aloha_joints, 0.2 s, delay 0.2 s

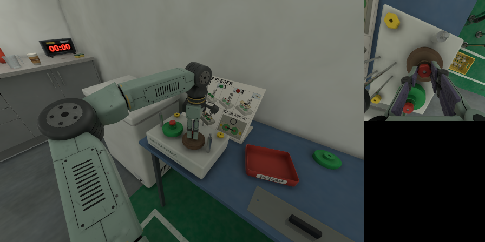R joints -25 110 83 98 69 94 51, 671 -224 108, 1 0 -100, -81 59 0, 30. Torso joints 619. Base. Camera 239 -27 514, 76 -25 -59, -31 -95 0
[-0.445, 1.929, 1.446, 1.715, 1.204, 1.636, 0.892, 0.25, 0.619, 0.000, 0.000, 0.000]

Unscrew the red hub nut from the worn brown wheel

[-0.442, 1.931, 1.451, 1.710, 1.196, 1.629, -0.051, 0.16, 0.619, 0.000, 0.000, 0.000]
